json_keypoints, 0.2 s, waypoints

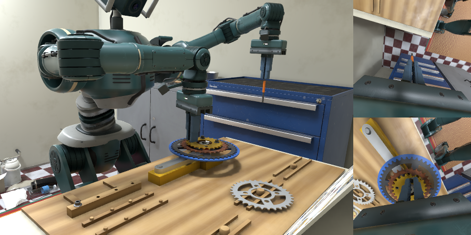R 391 -29 83, 0 0 -100, -94 33 0, 9. L 408 346 233, 0 0 -100, -100 -3 0, 4. Base. Camera 875 -647 321, -64 73 -23, 75 67 4
{"right": {"points": [390.8, -29.1, 203.1, 404.8, -33.4, 83.1, 377.5, -23.8, 83.0]}, "left": {"points": [408.1, 346.3, 352.9, 395.8, 345.7, 232.9, 419.9, 346.3, 232.8]}, "base": [0.0, 0.0, 0.000]}

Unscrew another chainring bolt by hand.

{"right": {"points": [390.7, -29.0, 203.1, 410.3, -39.4, 83.1, 372.0, -17.8, 83.0]}, "left": {"points": [408.4, 346.3, 352.8, 397.9, 345.8, 232.8, 418.2, 346.3, 232.8]}, "base": [-0.1, -0.1, 0.000]}
